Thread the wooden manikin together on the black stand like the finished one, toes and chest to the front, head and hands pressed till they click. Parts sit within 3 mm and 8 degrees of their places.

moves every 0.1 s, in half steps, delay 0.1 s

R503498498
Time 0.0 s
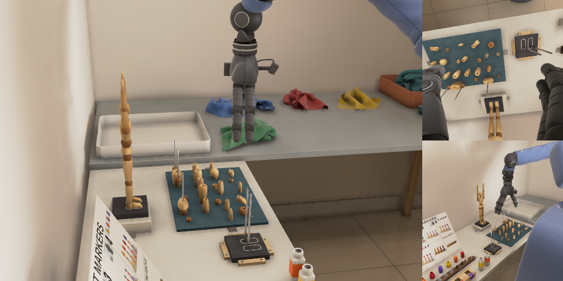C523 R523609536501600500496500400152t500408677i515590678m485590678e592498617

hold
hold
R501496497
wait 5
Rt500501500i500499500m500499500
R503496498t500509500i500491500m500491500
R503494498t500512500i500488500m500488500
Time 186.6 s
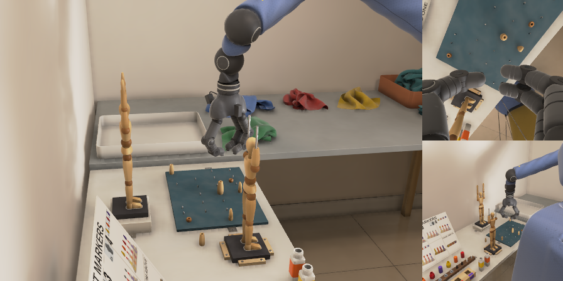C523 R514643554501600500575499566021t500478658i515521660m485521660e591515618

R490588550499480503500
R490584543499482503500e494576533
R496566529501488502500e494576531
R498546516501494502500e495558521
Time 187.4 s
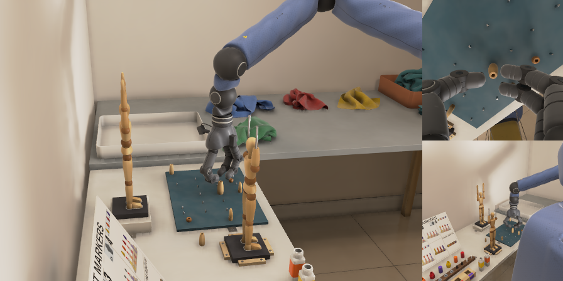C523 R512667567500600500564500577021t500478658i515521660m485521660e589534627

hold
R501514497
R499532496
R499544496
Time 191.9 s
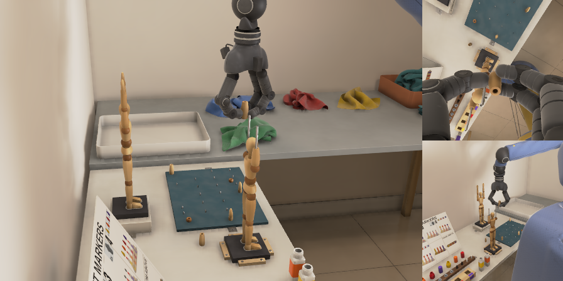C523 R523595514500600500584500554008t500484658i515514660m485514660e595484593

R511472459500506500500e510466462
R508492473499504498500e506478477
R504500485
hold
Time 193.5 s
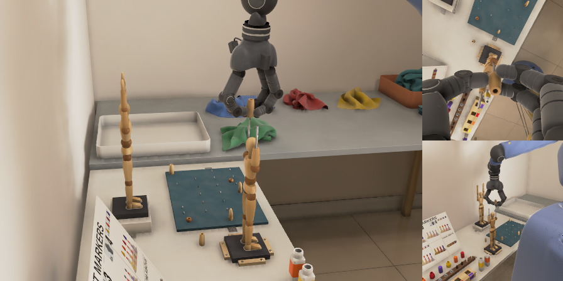C523 R525595507497600506586499551008t500484658i515514660m485514660e594478584

R502534496
R502546496
R501556497e476530507
R502556499e477528506
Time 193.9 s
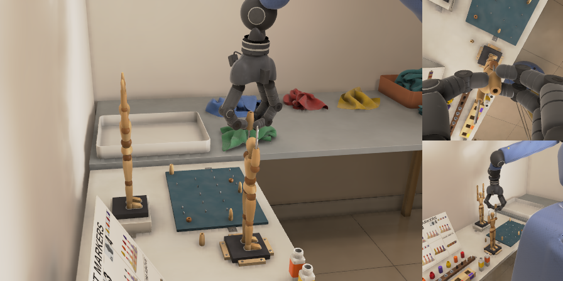C523 R525605506497600506586499551008t500484658i515514660m485514660e590483585

R503554498e476530507
R503548498e476530507
R501536497e480524506
R501522497e487516506
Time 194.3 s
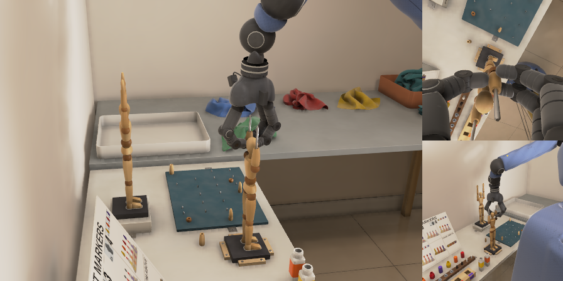C523 R525616507497600506586499551008t500484658i515514660m485514660e585488585

R502510496e493510504
Ri500499500e498506504
Rt500501500m500499500
Rt500499500i500501500m500501500
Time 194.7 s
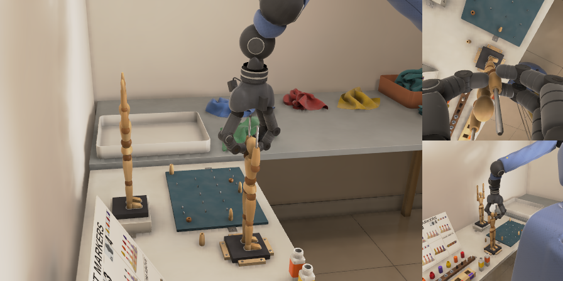C523 R525617507497600506586499551008t500484658i515514660m485514660e585489585

Rt500497500i500502500m500503500
Rt500496500i500504500m500504500
Rt500495500i500505500m500505500
Ri500505500m500505500
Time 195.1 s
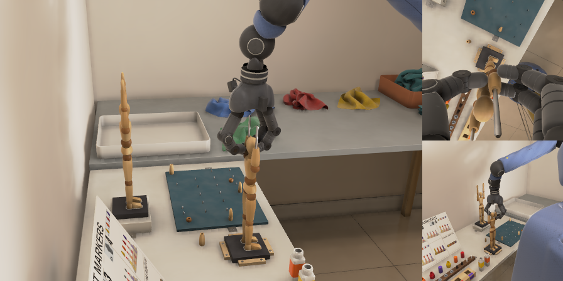C523 R525617506497600506586499551015t500480658i515517660m485518660e585489585

Rm500503500
hold
Rt500500501
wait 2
R502478499
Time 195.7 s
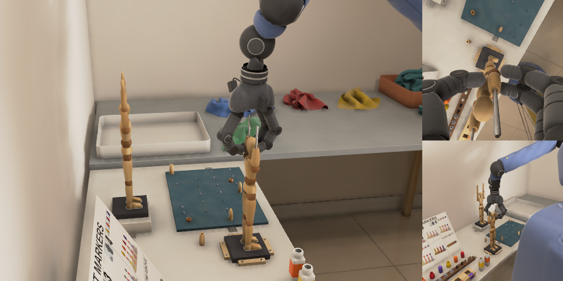C523 R525617506497600506586499551020t500478659i515520660m485521660e585489585

R502456499
R502430496
R501414497t500504500i500497500m500497500e535460495
R496408501500502500500t500502499i500498499m500498499e539458493
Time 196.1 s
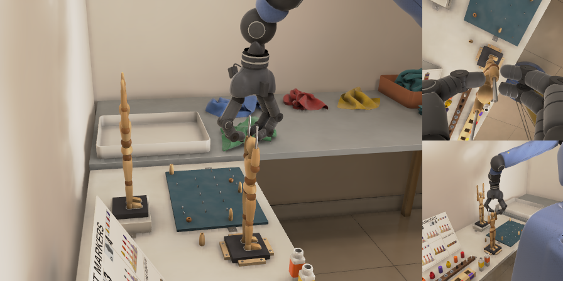C523 R525604507497600506586500551019t500479659i515520660m485520660e591482585

R489414505t500503500i500497500m500497500e532466493
R476440511499502498500t500501499i500499499m500499499e517482496
R466470518499502498500t500501500i500499500m500498500
R454510524499504498500i500499500
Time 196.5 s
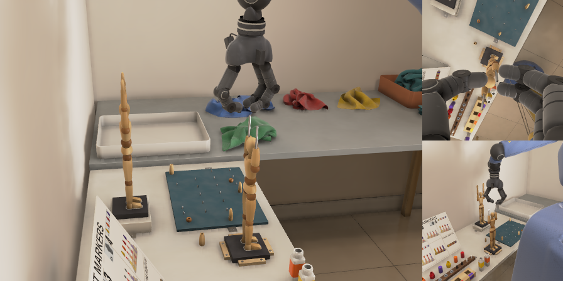C523 R520591509498600504587500550014t500481658i515518659m485518659e595477584

R446542527499504498500t500499500i500501500m500501500
R444566528497504499500t500501499i500499500m500499500
R449578528497504499500t500501500m500500501
R456584525498504501500e456554510
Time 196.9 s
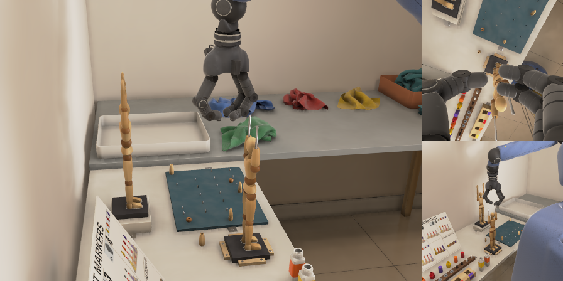C523 R508604516500600502588499547013t500482658i515517660m485517660e587487586

R460588523498504501500t500500501e460554508
R464590518
R466594518498502501500
R469594514498504501500
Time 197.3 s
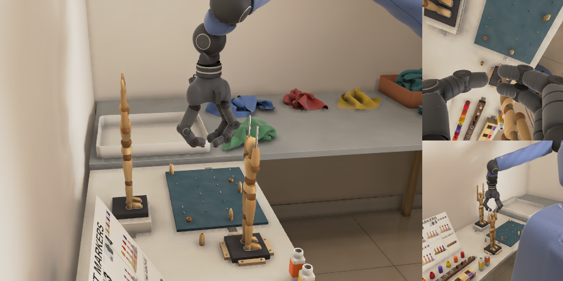C523 R499624521501600501589499545013t500482659i515517660m485517661e578499587

R471596515
R475598512499502503500e462562504
R478598510e463562503
R481598508498502501500e465566502
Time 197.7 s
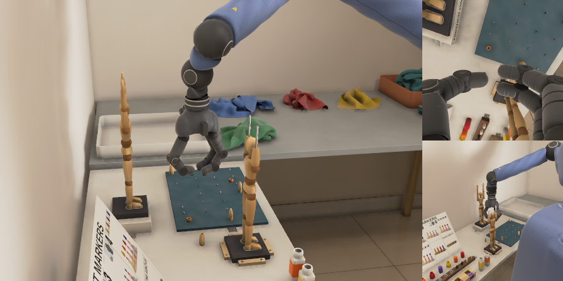C523 R493646524501600501590499544013t500482659i515517659m485517661e570512588

R486598507
R491594504
R494586502
R497566499
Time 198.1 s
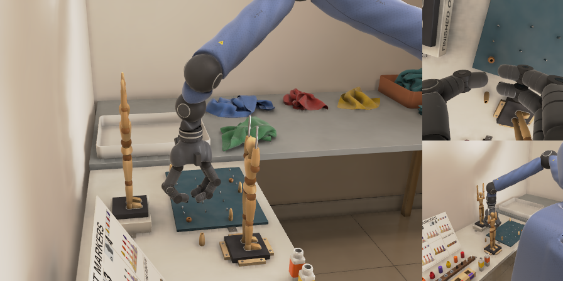C523 R491667526501600500590499543013t500482659i515517660m485517661e563526588

R500544500e487546509
R502520499e492534510
hold
hold
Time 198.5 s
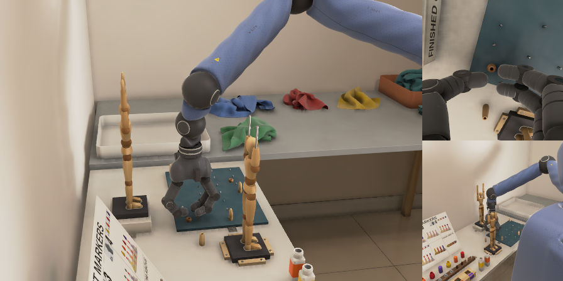C523 R491673526500600500590500543013t500482659i515517660m485517661e562531589

hold
R499510496
R499520496
R499526496
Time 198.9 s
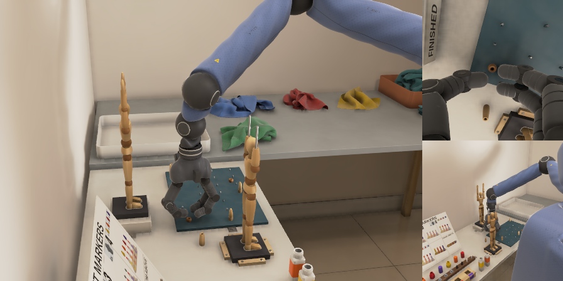C523 R490676526500600500590500543013t500482659i515517660m485517661e561533589

R502522496
R502516496501500502500
R501510497
R502504499
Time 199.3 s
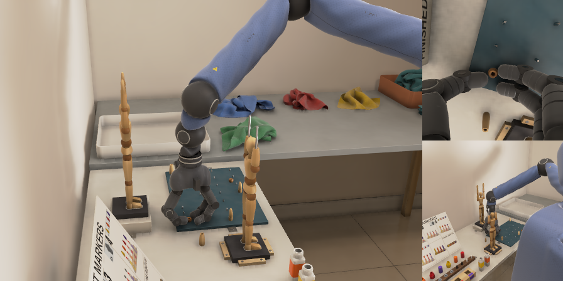C523 R490680525500600500590500543013t500482659i515517660m485517660e560536588

hold
Rt500504500i500497501m500496500
Rt500505500i500496501m500495500
Ri500495500
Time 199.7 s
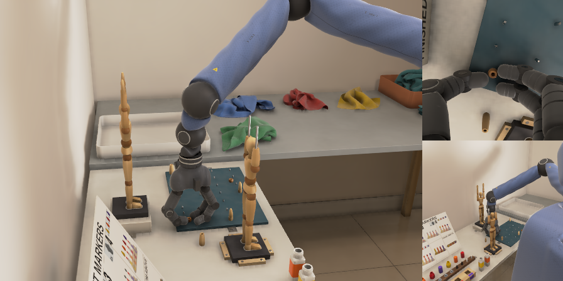C523 R490680525500600500590500543008t500484659i515515660m485514660e560536588

Rt500499500i500500501m500495500
Ri500501500m500495500
hold
Rt500501500i500499500m500501500
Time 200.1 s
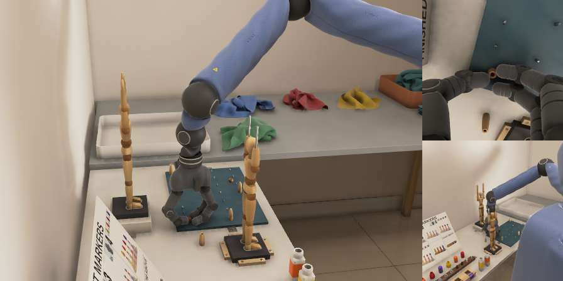C523 R490680525500600500590500543005t500484658i515514660m485509659e560536588

Rt500503499i500498499m500501500
Ri500497499
Rt500503499
hold
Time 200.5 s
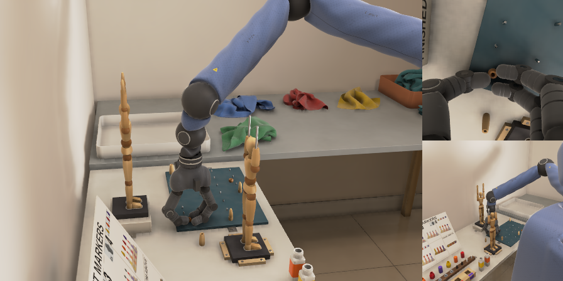C523 R490680525500600500590500543004t500485658i515514659m485509659e560536588

hold
R501492497
R502480496
R503464498m500499499
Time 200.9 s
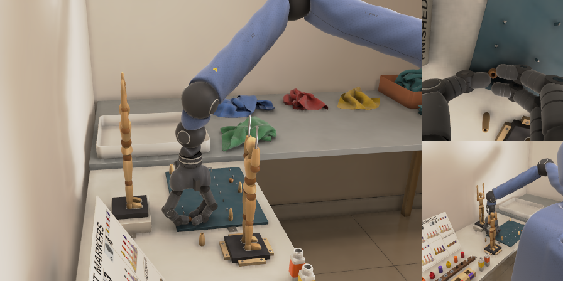C523 R490678525500600500590500543004t500486658i515514660m485509659e560535588

R502448499
R502426499e516458502
R502410499e520448501
R501398497e524442500
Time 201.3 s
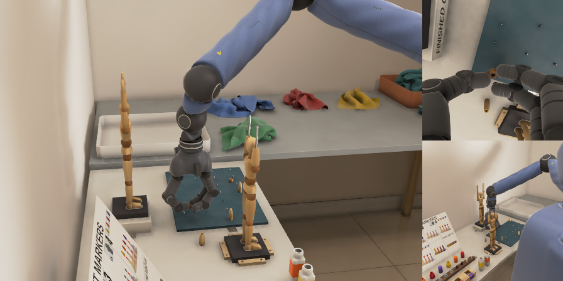C523 R490664525499600500590501543004t500486658i515514660m485509658e564526589

R502394496e525442498
R507394493e527444496
R510394490e525446495
R514394485e526446492
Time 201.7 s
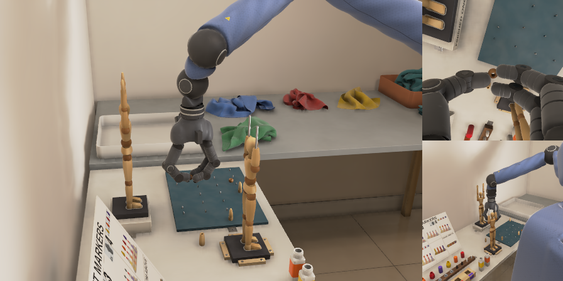C523 R491641524499600500590501543003t500486658i515514660m485509658e571512589

R518396480500502500500e527446489
R524400474e528446488
R530402470501502497500
R536404464501502497500
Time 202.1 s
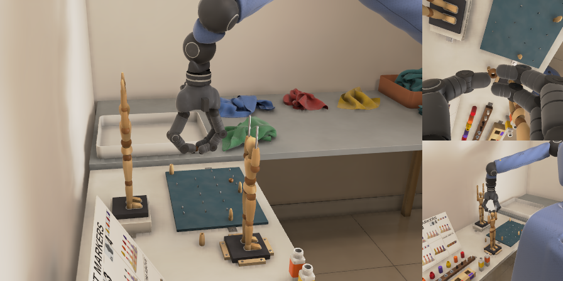C523 R496619520499600500591501542003t500486658i515514660m485509658e578499588

R540408459502502499500
R546416454500502500500
R552420448500504500500
R558428443501504497500e524460479
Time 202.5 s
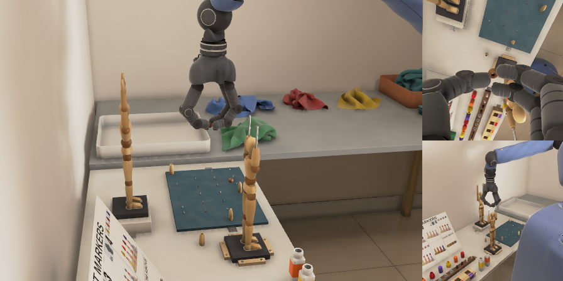C523 R506601510498600500592501540003t500486658i515514660m485509658e585489585

R560436440501504497500e520462477
R565444432499504498500e518468480
R567456431499504498500
R564474435499504498500
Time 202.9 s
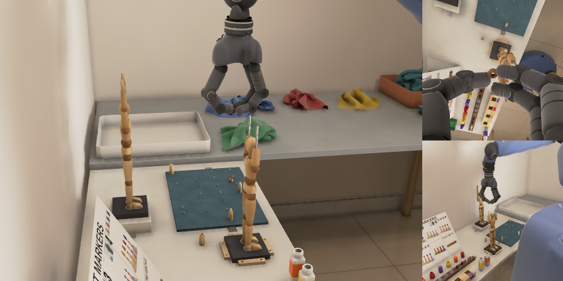C523 R519589497499600500593501537003t500486658i515514660m485509658e589481580

R559492441499504498500
R541512457
R525522473
R511518488
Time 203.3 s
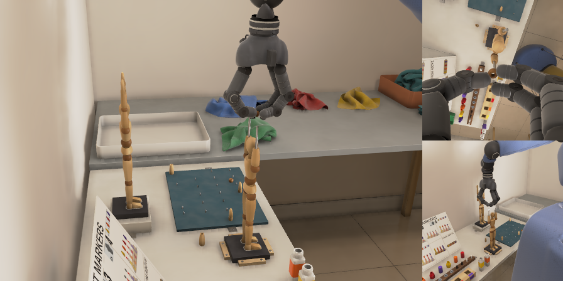C523 R528590488499600500594501535003t500486658i515514660m485509658e588481578

R504506495500502500500
hold
hold
hold
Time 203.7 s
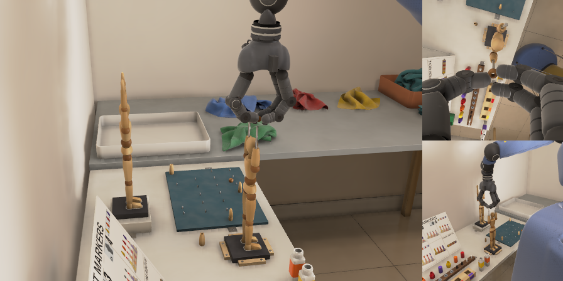C523 R529591487499600500594501534003t500486658i515514660m485509658e587482578

hold
R502506499
R502514499
R503516498
R502514496
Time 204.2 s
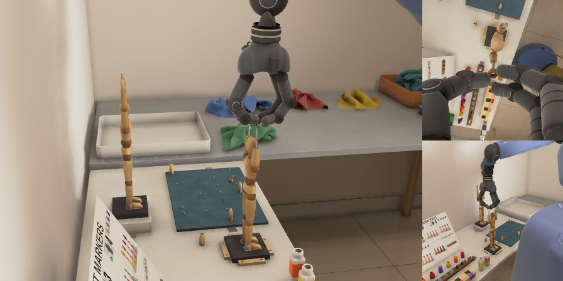C523 R529593488499600500594501534003t500486658i515514660m485509658e586483579

R501512497
R502514499
R503526498e491512501
R503536498
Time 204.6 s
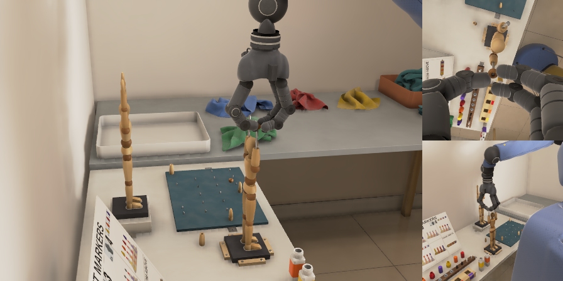C523 R529597487499600500594501534003t500486658i515514660m485509658e585485579

R503540498
R503538498
R503528498
R503516498
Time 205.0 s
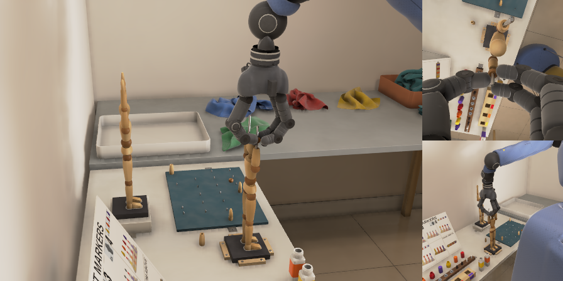C523 R529606488499600500594500534003t500486658i515514660m485509658e581489580

R503506498
hold
Rt500501500i500499500
Rt500499500i500501500m500501500
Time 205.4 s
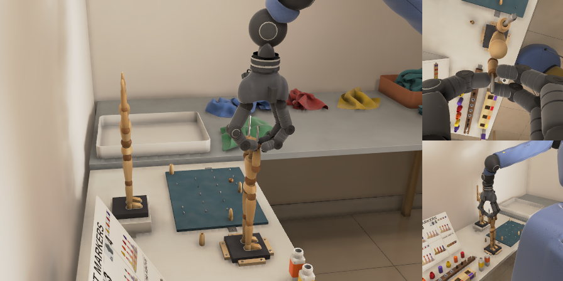C523 R529607488499600500594501534003t500486658i515514660m485509658e581490580

Rt500498500i500502500m500502500
Rt500496500i500504500m500504500
Ri500503500
Rt500498500m500504500
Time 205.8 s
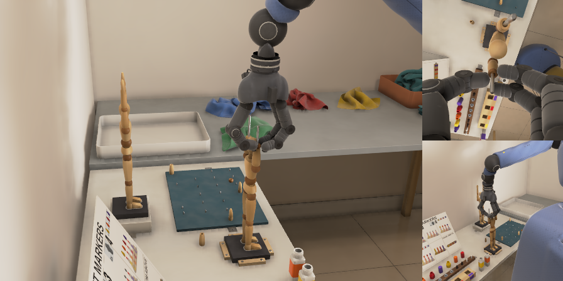C523 R529607488499600500594501534009t500483658i515517660m485511658e581490580

Ri500499500m500504501
Ri500499500m500504501
Rm500503501
Rm500502501
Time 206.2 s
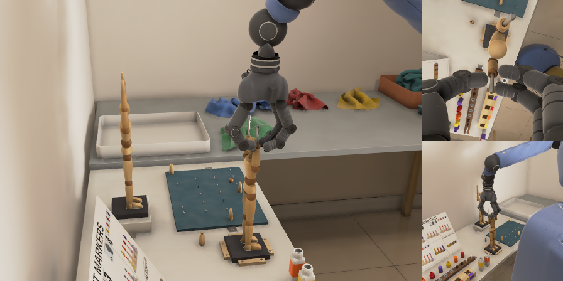C523 R529607488499600500594501534012t500482658i515517660m485515659e581490580

hold
hold
R502478499
R501454502500498500500
R499430513500496500500e533464506
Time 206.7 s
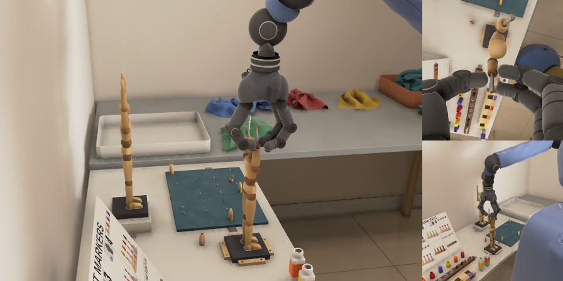C523 R529604488499600500594501535013t500482658i515517660m485517660e583488580

R499420527502494499500
R496434551502490499500
R492462573500484500500
R490496589500480500500
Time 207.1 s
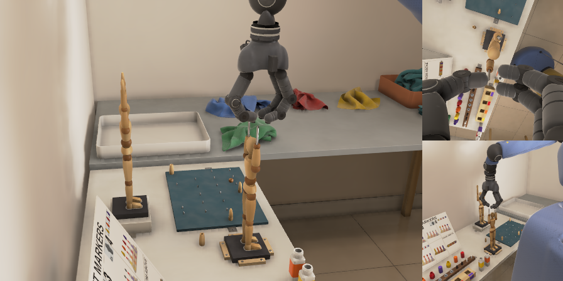C523 R529590497499600500591500540013t500482658i515517660m485517660e593481587

R489522602502480499500e532514561
R490540599502480499500e526522560
R492548592501480502500e520528559
R492556588501482502500
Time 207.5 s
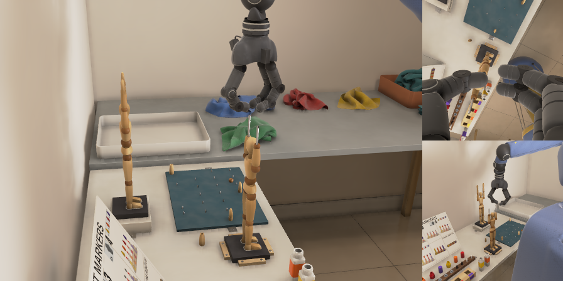C523 R526596518500600499584500554013t500482658i515517660m485517660e599486600

R492562588503482501500
R491566583503482501500
R492566581501484502500e508540548
R493570579500484500500e510540547
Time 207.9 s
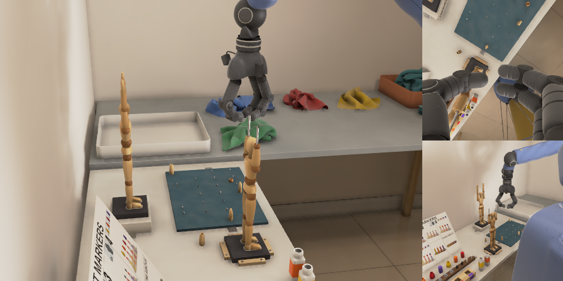C523 R524610537500600500576500565013t500482658i515517660m485517660e601494612

R495572578500484500500
R494574577501484502500
R492574573503484501500
R492578573503486501500e497564546
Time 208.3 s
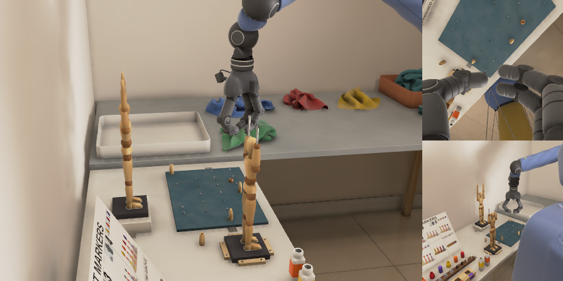C523 R523627555500600499567500574013t500482658i515517660m485517660e602504621

R492578571501486502500e500580553
R495582571501486502500
R494582567501486502500e501578545
R494582562501486502500e501584545
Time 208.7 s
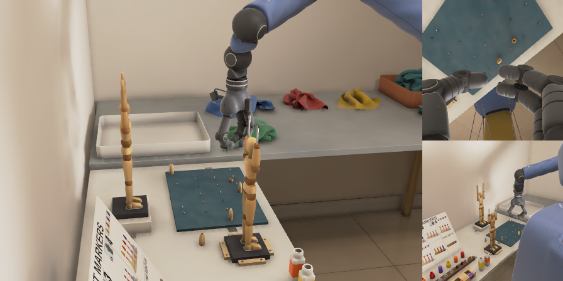C523 R521645571501600500559500581013t500482658i515517660m485517660e603519631

R494586559501488502500
R495586554501490502500e500578532
R496580544501490502500e499582530
R499566530e496564519
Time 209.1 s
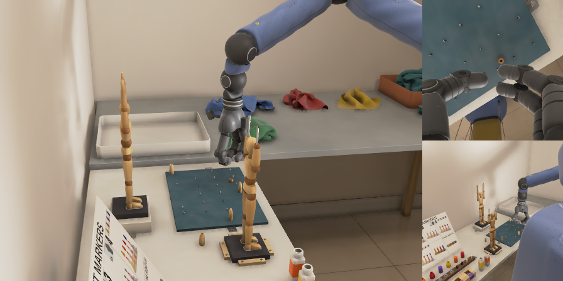C523 R519664584501600500551500586013t500482658i515517660m485517660e603536638

R497546514501498502500e493538507
R501520502501498502500e494522502
hold
hold
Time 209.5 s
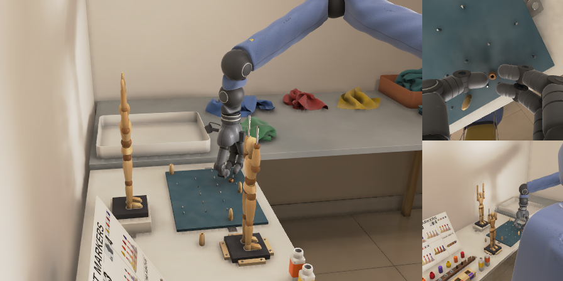C523 R519673587501600500549500587013t500482658i515517660m485517660e602541639

R501496497
R501498497
R501508497
R502518499501502502500
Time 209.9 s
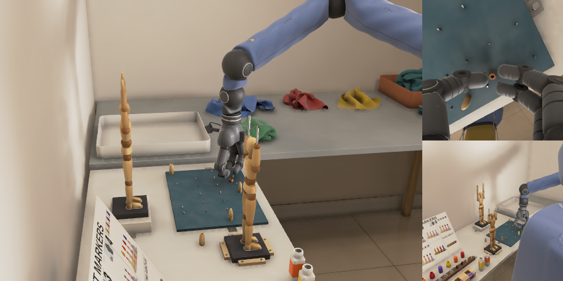C523 R519673587500600500549500587013t500482658i515517660m485517660e602541639

R500524500
R500522500
R501516497
R501510497
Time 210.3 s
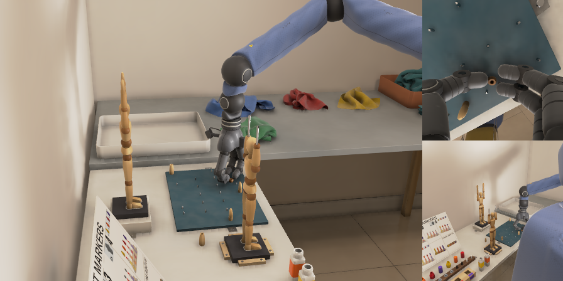C523 R519679587500600500550500587013t500482658i515517660m485517660e601544639

R501504497
hold
Rt500505501i500496501m500496501
hold
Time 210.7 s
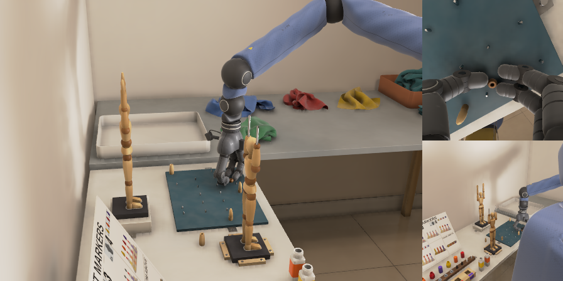C523 R519680587500600500550500587012t500482658i515516660m485516659e601545639

Ri500495500
Rt500499500i500495500m500501500
Ri500495500
Ri500495500
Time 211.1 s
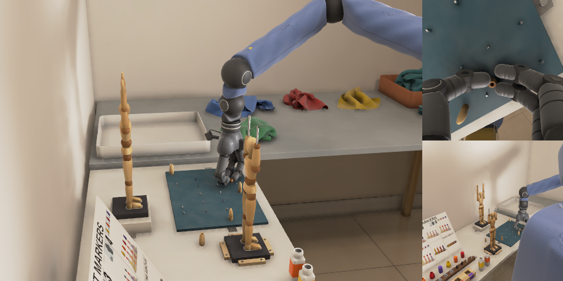C523 R519680587500600500550500587005t500485658i515510660m485515660e601545639

Rt500501500i500501500m500499500
Rt500503499i500501500m500497500
hold
Rt500503499
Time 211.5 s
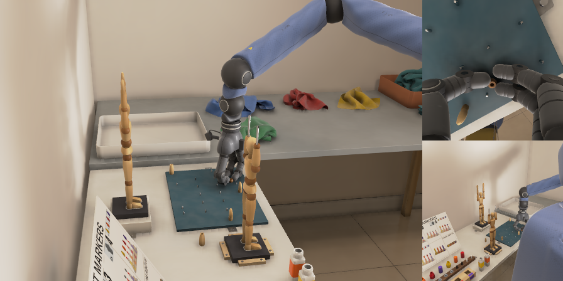C523 R519680587500600500550500587004t500485658i515510660m485514660e601545639

Ri500499500
Ri500499499
hold
R503496498
R503486498
R503472493
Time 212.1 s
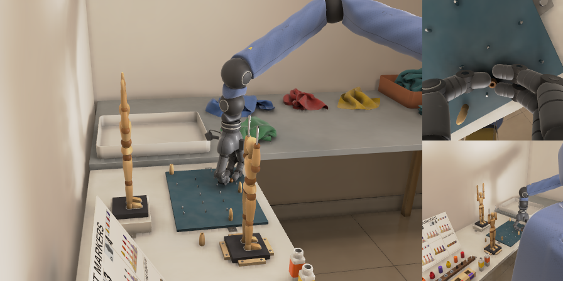C523 R519679587500600500550500587004t500486658i515509659m485514660e601544640

R501458487
R502442474500502500500i500499500m500496499e503470493
R504426459e497460485
R506418445502504499500e492458481
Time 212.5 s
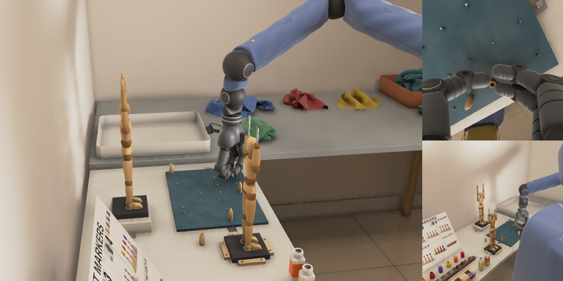C523 R519670584499600500550500586003t500486659i515508659m485514660e602537638

R505414436e490458478
R504414435499504498500e488458475
R506414431499504498500
R505412429500504500500
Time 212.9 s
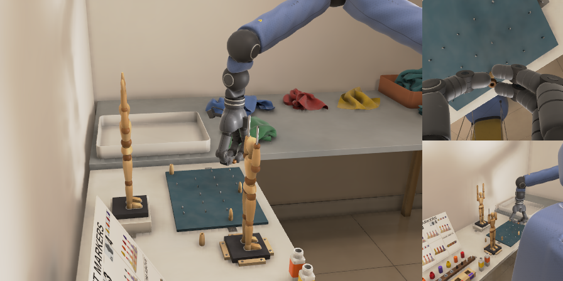C523 R520652571499600500553500585003t500486659i515508659m485514661e600527633

R507416428500504500500
R505416426499504498500e486436454
R505418426499504498500e491416443
R505418426502504499500
